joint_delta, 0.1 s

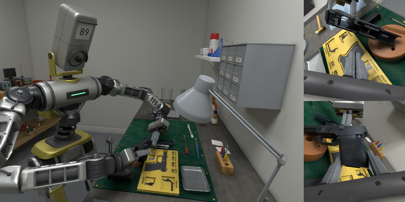R joints 51 40 -66 97 -55 32 -117, 467 15 988, 15 96 -23, 67 7 73, 57. L joints 46 66 -57 111 -69 46 -93, 436 153 973, 22 -79 -57, -82 17 -55, 2. Torso joints 439. Base. Camera 842 -518 1401, -51 82 -27, 84 54 4

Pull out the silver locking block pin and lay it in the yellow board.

R499500501500501500499490 L586487450500357562744498 B500500500
